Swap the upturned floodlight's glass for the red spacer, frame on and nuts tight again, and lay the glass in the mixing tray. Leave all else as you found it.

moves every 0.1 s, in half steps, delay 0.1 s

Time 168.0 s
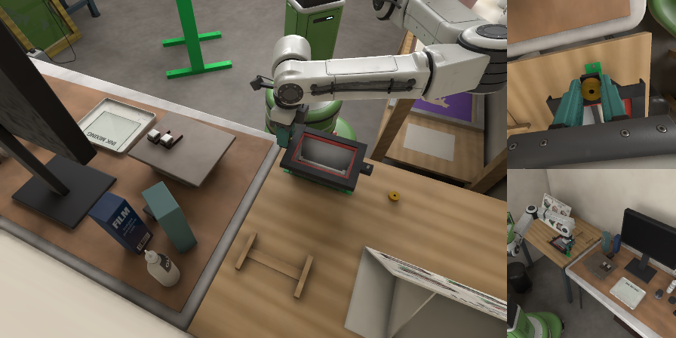C555 R516645375500600500550500587026e597577360

R500500500500614500500e503510499
R500500500500614500500
R500500500500614500500e503508499
R500500500500614500500
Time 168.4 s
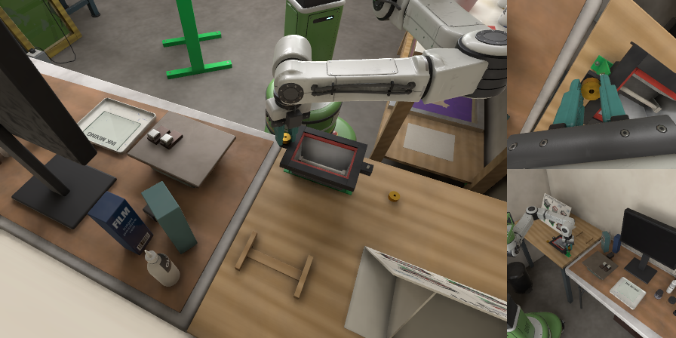C555 R516645375500600500597500522025e597580360

R498500499500616500500e503510499
R498500499500616500500
R498500499500614500500e498508499
R498500499500614500500
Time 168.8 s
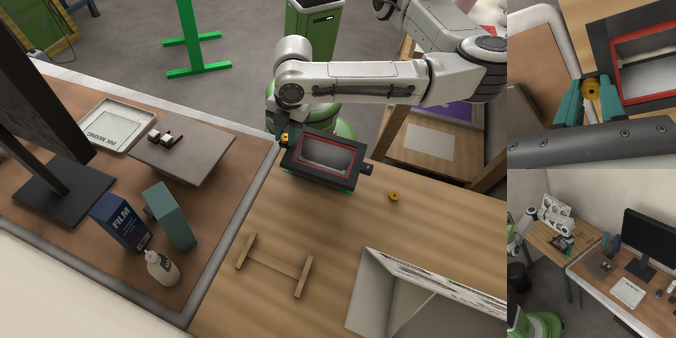C555 R517645375500600500582500442025e598582360

R498500499500614500500e498508499
R498500499500614500500
R498500499500614500500e498508499
R498500499500616500500
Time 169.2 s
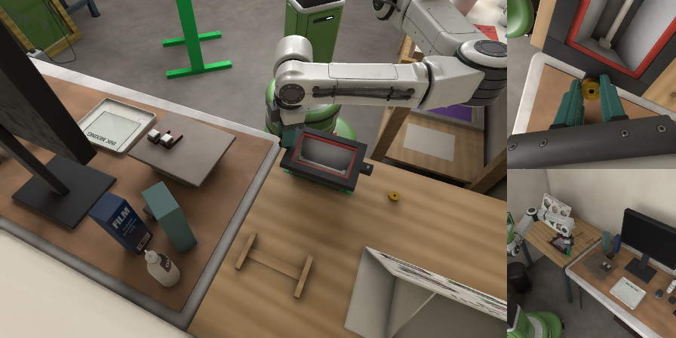C555 R517645375500600500513500401025e598584360

R497500501500616500500e498506499
R497500501500614500500
R497500501500616500500e494504500
R497500501498618499500
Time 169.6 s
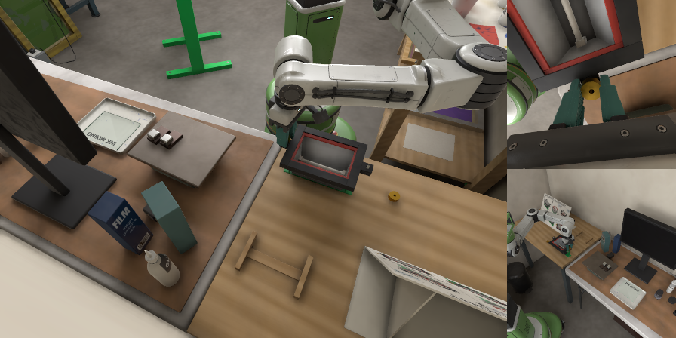C555 R517645375500600500436500423025e598586360

R500500500498620499500e500500500
R498500499500618500500
R498500499500618500500
R497498501500618500500e498506499
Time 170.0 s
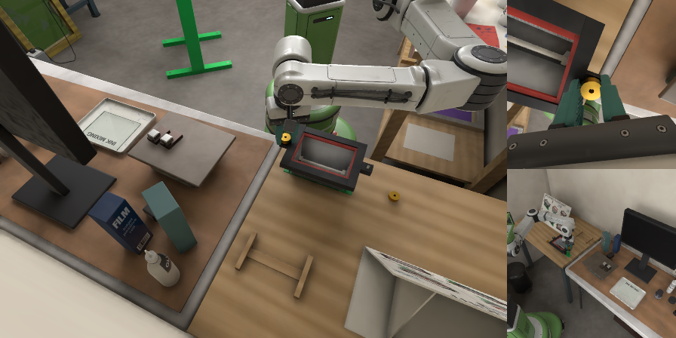C555 R516645375500600500400500496026e597586360

R498498499500610500500
R499500502500572500500
R499500502
hold
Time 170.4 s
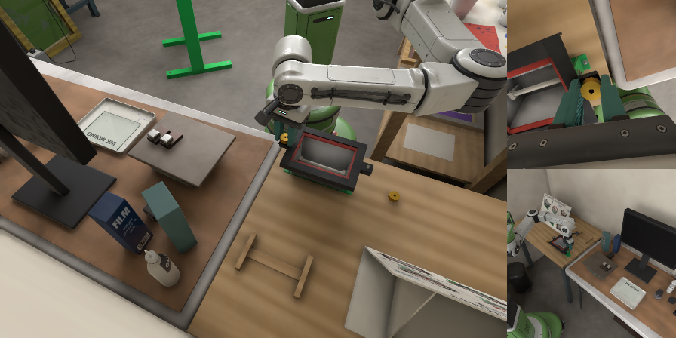C555 R516645375500600500417500556026e597588359

hold
R498500499500544500500e500496500
R498500499500582500500
R499500502500564500500
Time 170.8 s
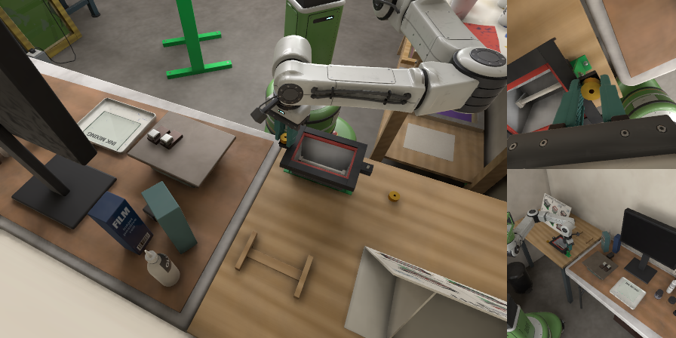C555 R516645374500600500430500571026e597588359

R499500502500528500500
hold
hold
R499500502500504500515
hold
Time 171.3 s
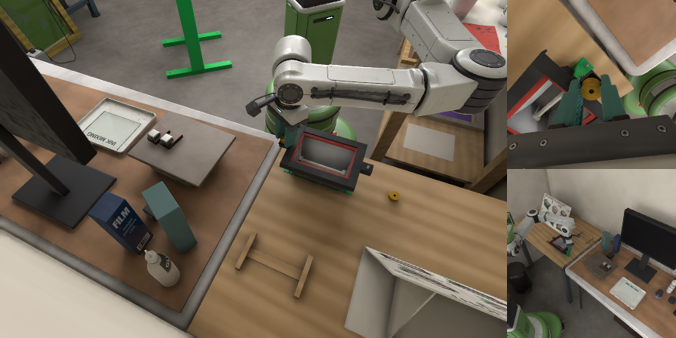C555 R516645375500600500444500583027e597588359

hold
hold
hold
hold
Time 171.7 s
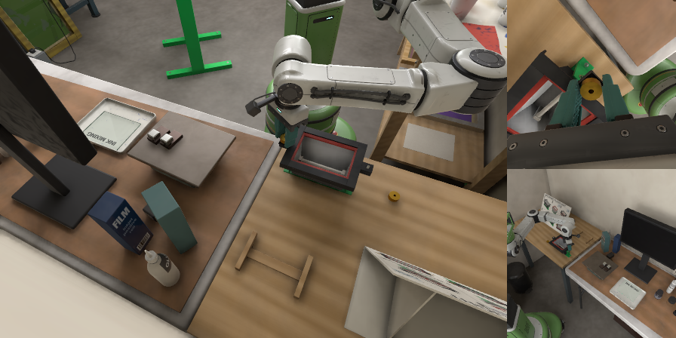C555 R516645375500600500445500584035e597588359

hold
hold
R503456499e504472501
R509416497500494500500e511448504
R533424487500464500500e534454506
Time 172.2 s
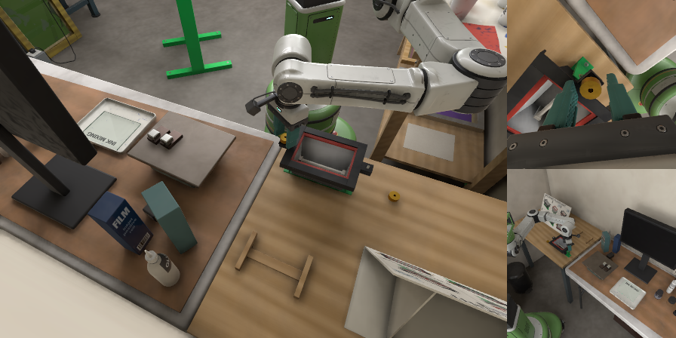C555 R516642375500600500446500584042e597586360

R562460477502432501500e564476510
R584484468502412501500e592488514
R591494464500404500500e598488521
R596500463500400500500e598490527
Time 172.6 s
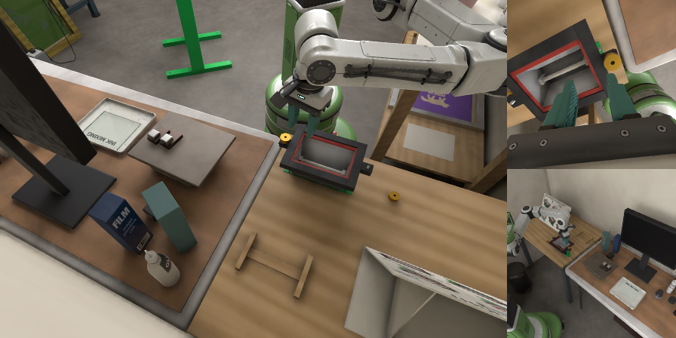C555 R528631370500600500416500555042e610579362

R596500463500398500500e597492533
R597500464501398498500e591490537
R596500463501400498500e588492540
R596500463500400500500e584492545
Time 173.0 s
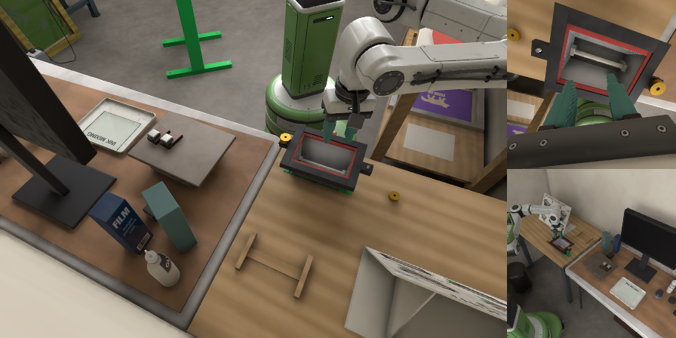C555 R548631362500600500401500484042e630578368

R595500465500400500500e579488550
R595500465500400500500e572486552
R593502464501400498500
R586510466501398498500
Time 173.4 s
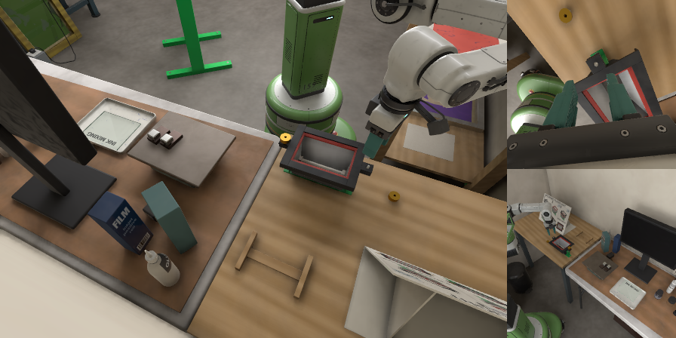C555 R568631355499600500438500422042e647575379

R574522471500404500500e544502539
R560538477500428500500
R547556483500454500500
R531576489498478499500
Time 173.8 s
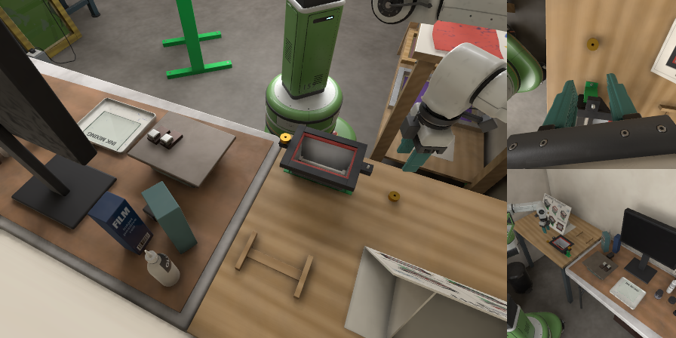C555 R584636348500600500499500400042e657576387

R517590493e506550500
R505602497e503552497
R502600501e496554492
R500564500e499534497
